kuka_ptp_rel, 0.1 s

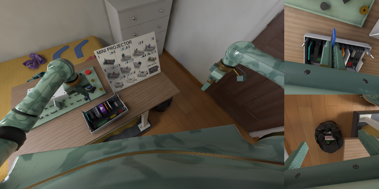R joints 36 69 -43 99 103 -102 20, 400 -441 980, 0 0 -100, -56 83 0, 110. L joints 33 37 -36 97 91 -126 -76, 443 276 941, 0 0 -100, 44 -90 0, 3. Torso joints 445. Base. Head -8 60. Camera 100 -9 1465, 49 -7 -87, -13 -99 0

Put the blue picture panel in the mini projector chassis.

L: PTP_REL {A1 0.67, A2 -2.14, A3 -2.67, A4 1.20, A5 -0.11, A6 -1.15, A7 4.40}
L: GRIP(0.4)
